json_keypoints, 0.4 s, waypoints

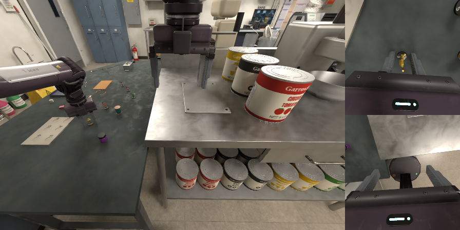R 443 2 301, 0 0 -100, 0 -100 0, 110. L 581 443 12, 0 0 -100, 58 -82 0, 36. Base. Camera 140 7 440, 77 4 -63, 5 -100 0
{"right": {"points": [443.6, 2.6, 420.8, 443.3, 67.4, 300.7, 443.3, -62.6, 301.0]}, "left": {"points": [580.7, 442.7, 132.1, 596.9, 419.6, 12.1, 564.4, 465.5, 12.1]}, "base": [0.0, 0.0, 0.000]}

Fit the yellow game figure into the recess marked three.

{"right": {"points": [443.2, 2.5, 421.2, 442.8, 67.3, 301.1, 442.9, -62.7, 301.3]}, "left": {"points": [580.3, 442.8, 133.0, 594.7, 422.5, 13.0, 565.8, 463.3, 13.0]}, "base": [-0.2, 0.1, 0.000]}
